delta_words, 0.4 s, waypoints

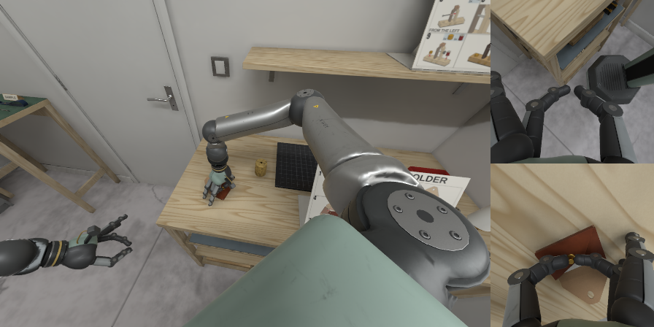R -100 626 422, 0 100 -2, -74 -1 -67, 6, tips 0 -14 128, 23 85 142, 0 10 129, -23 84 142. L -395 587 166, 55 77 31, 48 1 -88, 5, tips 0 12 145, 23 -102 129, 0 -10 146, -23 -103 129. Base. Head -35 47. Camera 635, 0 73 68, 100 0 0

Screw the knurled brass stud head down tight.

R right 1 down 5 away 1 tipaway 1 cw 7 tipright 1 open 4t500498500i500500500m500501500r500500500 L down 1 open 1t500500500i500499500m500500500r500500500 B500500500
